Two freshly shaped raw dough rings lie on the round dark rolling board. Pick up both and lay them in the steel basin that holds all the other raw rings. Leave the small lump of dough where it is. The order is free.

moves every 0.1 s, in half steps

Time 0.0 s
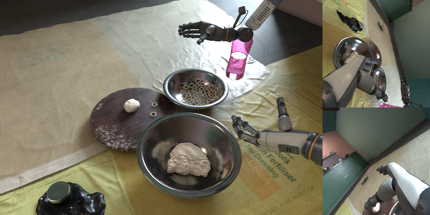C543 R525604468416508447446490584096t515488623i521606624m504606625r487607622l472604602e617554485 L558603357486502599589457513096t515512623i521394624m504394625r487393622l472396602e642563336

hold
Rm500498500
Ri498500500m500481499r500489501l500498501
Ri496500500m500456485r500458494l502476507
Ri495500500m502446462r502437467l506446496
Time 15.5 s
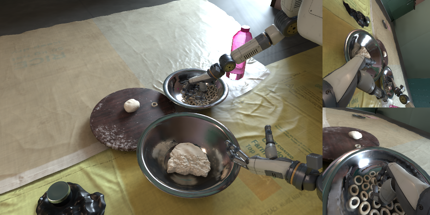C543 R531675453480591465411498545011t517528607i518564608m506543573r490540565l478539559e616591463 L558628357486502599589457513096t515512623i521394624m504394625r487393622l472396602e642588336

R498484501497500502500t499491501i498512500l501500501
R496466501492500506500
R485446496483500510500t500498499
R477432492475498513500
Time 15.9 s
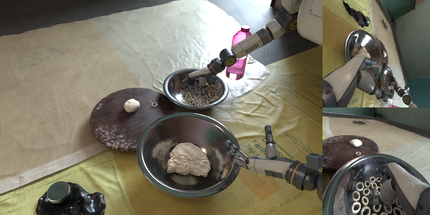C543 R529666452476587456411498545023t516520607i516574608m506543574r490540566l479539560e618588468 L558628357486502599589457513096t515512623i521394624m504394625r487393622l472396602e642588336

R468428486472498515500
R457436481469500515500
R441444476469500515500
R425452470475498513500
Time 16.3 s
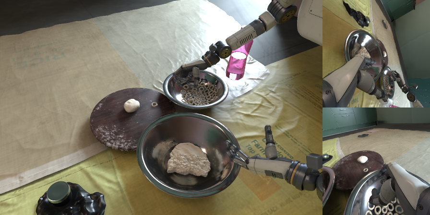C543 R518652447467572438411498545023t517520607i516574608m506543574r490540566l479539560e614585479 L558628357486502599589457513096t515512623i521394624m504394625r487393622l472396602e642588336

R414466466491500504500
R410480464508500497500
R419496467520500490500e439532443
R430508471528502485500e441528434
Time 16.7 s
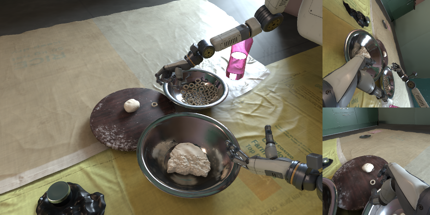C543 R499649439470577444411498545023t517520607i516574608m506543574r490540566l479539560e600590473 L558628357486502599589457513096t515512623i521394624m504394625r487393622l472396602e642588336

R445518478532502482500
R457524481533502484500
R471530487533500484500e450506457
R476532487531500485500e449498473
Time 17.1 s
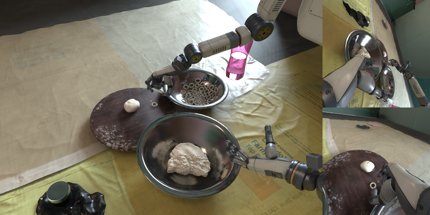C543 R491655437481592465411498545023t516520607i516574608m506543574r490540566l479539560e588594460 L558628357486502599589457513096t515512623i521394624m504394625r487393622l472396602e642588336

R480530492528502487500e452496478
R488528494523500488500e461496476 L500500500
R494524495519500489500e470496479
R497518495514500492500e478494486
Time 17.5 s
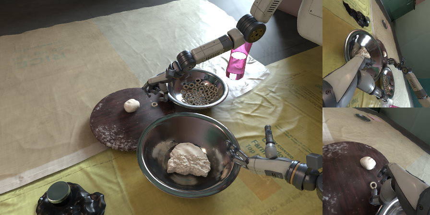C543 R489661436488597480411498545023t517520607i516574608m506543574r490540566l479539560e579593456 L558628357486502599589457513096t515512623i521394624m504394625r487393622l472396602e642588336

hold
hold
hold
R498514504
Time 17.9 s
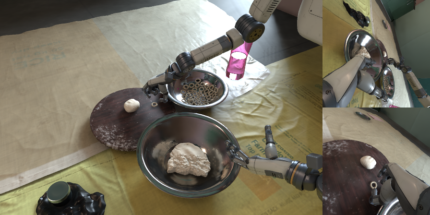C543 R488662436489598482411498545023t517520607i516574608m506543574r490540566l479539560e577592455 L558628357486502599589457513096t515512623i521394624m504394625r487393622l472396602e642588336

R496526505
R495528503
R496524501
R500520500
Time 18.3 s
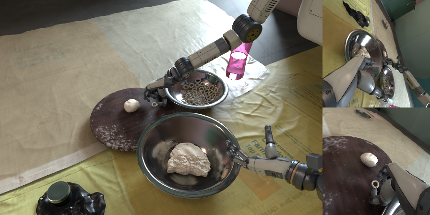C543 R487668437489598482411498545023t517520607i516574608m506543574r490540566l479539560e574591453 L558628357486502599589457513096t515512623i521394624m504394625r487393622l472396602e642588336

R502516499
R500514500
R498510501
hold
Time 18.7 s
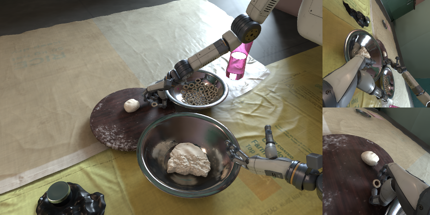C543 R487670437489598482411498545023t516520606i516574608m506543574r490540566l479539560e573591451 L558628357486502599589457513096t515512623i521394624m504394625r487393622l472396602e642588336

hold
Rt501505500i501495500
R502502503
Ri501495500
Ri500495500
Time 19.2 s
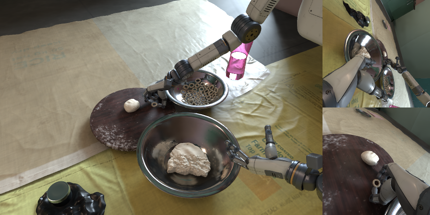C543 R487670437489598482411498545017t517524606i517569608m506543574r490540566l479539560e573591452 L558628357486502599589457513096t515512623i521394624m504394625r487393622l472396602e642588336

Ri500495500
Rt500502501
Rt500503501
Rt500504500
